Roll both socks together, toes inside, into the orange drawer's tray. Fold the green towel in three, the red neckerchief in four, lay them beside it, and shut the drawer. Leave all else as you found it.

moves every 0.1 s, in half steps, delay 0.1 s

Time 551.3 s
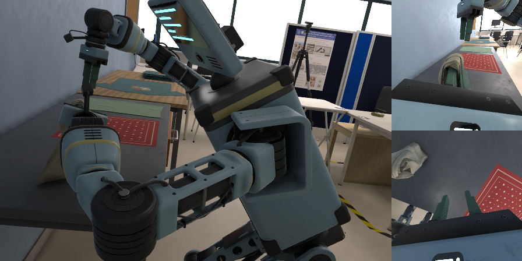C516 R412554516491600497434496575039e464526572 L419561469461501592586537536005e477573352

R500510532497536502497 L500498500460498599500
R501510533496536501500 L500500500459498597500e498464494
R501510533497536499500e516500523 L500502500459500597500e497458495
R499508534498538501500 L500500500459500597500
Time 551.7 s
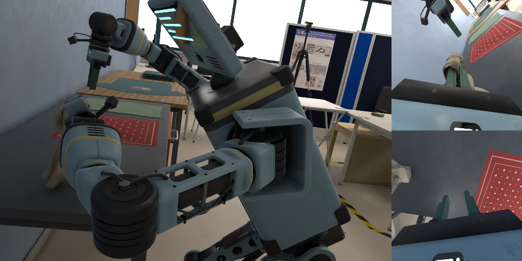C516 R412557523488599497458498591036e467528578 L418561469460500592535592515005e476567351

R500508532497538502500 L500500500459500597500
R501512531497536502500 L500500500461500596500
R502516521492536503500 L500500500461500596500
R501520509489534505500 L501500502461500596500
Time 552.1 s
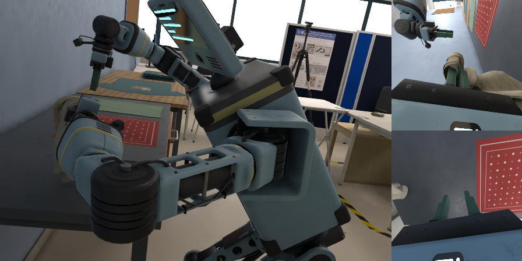C516 R412559530486599499485499599036e471529583 L418561469461500592464592484005e476562351

R502520506489534505500 L500500500460500599500
R503520505489534505500 L500500500461500596500
R502522503486534504500e518510524 L500500500461500596500
R502522503486534504500 L501500502461500596500
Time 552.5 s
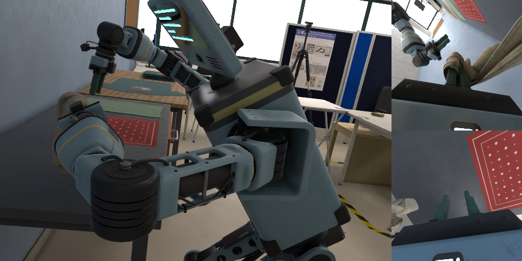C516 R413563532481598495511507599036e473532588 L418561469461500592414536464005e476562351

R502520506487534506500 L501500502462500598500
R502522506487534506500 L500500500460500599500
R503522505487532506500 L500500500459498597500
R502522506489532505500 L500500500463498595500
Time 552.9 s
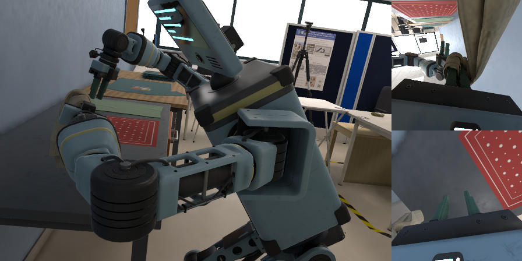C516 R413568533475596491536518592036e477535592 L418561469461500592416458465005e476562351

R502520506489532505500 L500502500463500592500
R501520504489532505500 L500502500462500591500
R502520506486532504500 L500500500462500591500
R503522505486532504500e517506515 L500500500461500593500
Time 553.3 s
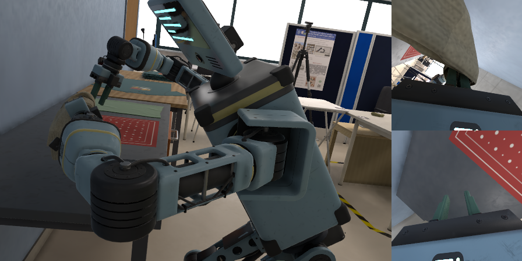C516 R414573534468594490556527578036e480538596 L418561469461500592467407486005e476562351

R502520506489532505500 L500500500463500592500
R502518506489532505500 L500500500462500591500
R502520506489532505500 L499500498464500589500
R502522506489532505500 L500500500464500589500
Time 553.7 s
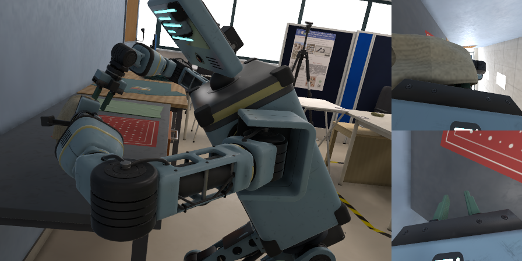C516 R414577535462592490572536559036e483540599 L418561469461500592535408515005e476561351

R502522506489532505500 L499502498462500591500
R503520508487532506500 L500500500463500592500
R504518507489530505500 L500500500466500586500e501486502
R503514505491524504500 L500500500472500569500
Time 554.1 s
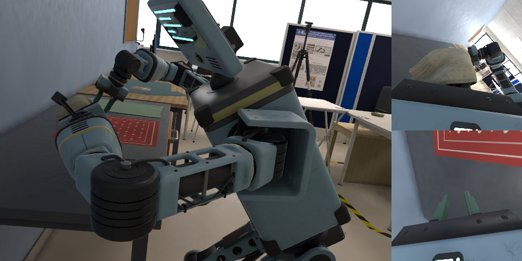C516 R415582537456590493582543536036e485543601 L418561469461500592584458535005e476562351

R501512504492518503500 L500498500477500556500e500506500
R501512504494516502500 L497500499479500551500
R501514504492522503500 L497500499474500561500
R502518506491528504500 L500498500469500579500
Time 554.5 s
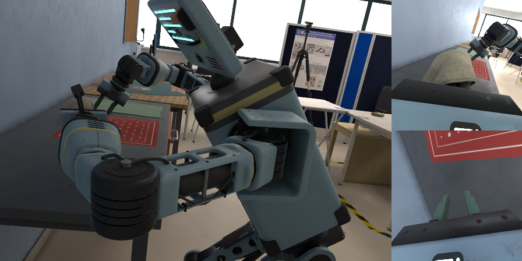C516 R415585538453588495586547520036e486544602 L418561469461500592592507539005e476561351

R503516505491524504500 L500502500464498589500
L499500498463498592500
R500502500 L499498498469500576500
L500500500484500537500
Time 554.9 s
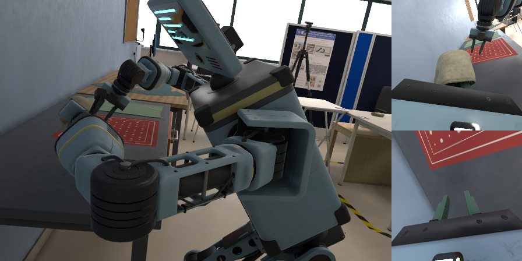C516 R416588539450586497586550504036e487546603 L418561469461500592566569528005e476562351

hold
hold
hold
hold
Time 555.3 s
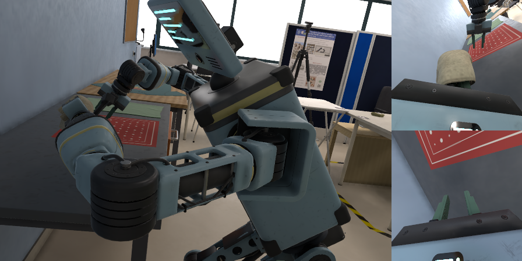C516 R416588539450586497586550504036e487546603 L418561469461500592554581523005e476561351

hold
hold
hold
hold
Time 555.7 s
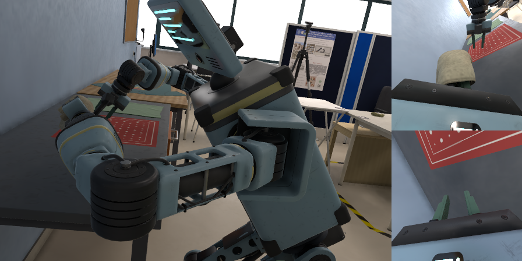C516 R416588539450587497586550504036e487546603 L418561469461500592554581523005e476561351

hold
hold
hold
B499498500
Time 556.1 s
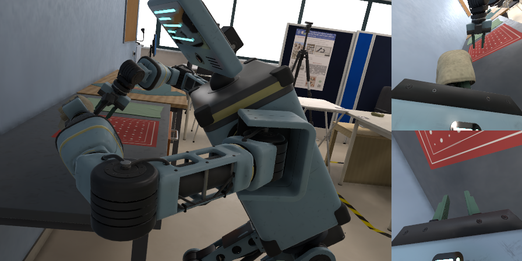C516 R416588539450587497586550504036e487546603 L418561469461500592554581523005e476561351

B497496500
B495493500
B493491500
B492489500
